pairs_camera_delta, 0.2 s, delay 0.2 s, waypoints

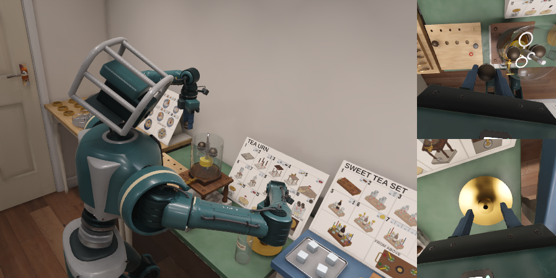R 231 367 1195, -7 89 46, 68 37 -63, 60. L -88 -63 1305, -7 88 46, 45 44 -77, 37. Base. Camera 907, 7 -89 -45

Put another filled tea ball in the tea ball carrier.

R: position x=+1 y=+0 z=+0 | L: position x=+61 y=+23 z=-78 rotation rx=+0.5 ry=-11.5 rz=-6.0 grip=-2 | base forward=+0 left=+0 turn_left=+0.0
